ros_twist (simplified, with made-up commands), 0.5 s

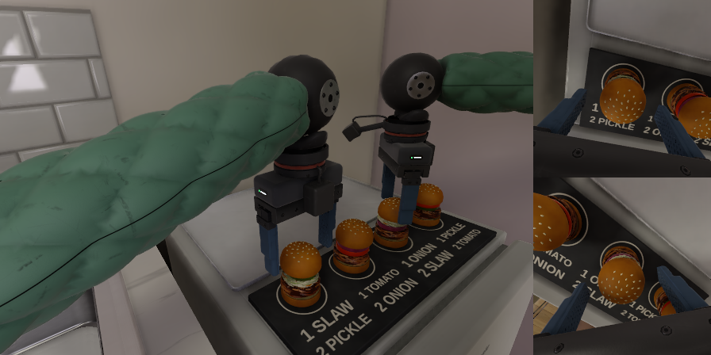R 629 -201 90, 0 0 -100, 87 -50 0, 87. L 589 23 93, 0 0 -100, 18 -98 0, 87. Base. Camera 304 190 337, 85 -37 -37, -41 -91 -5

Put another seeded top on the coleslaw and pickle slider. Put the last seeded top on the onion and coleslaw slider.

right_twist: {linear: {x: 0.039, y: -0.015, z: 0.160}, angular: {x: 0.00, y: 0.00, z: 0.00}}
right_gripper: {position: 0.087}
left_twist: {linear: {x: -0.034, y: 0.074, z: 0.168}, angular: {x: 0.00, y: 0.00, z: 0.00}}
left_gripper: {position: 0.087}
cmd_vel: {linear: {x: 0.000, y: 0.000}, angular: {z: 0.000}}
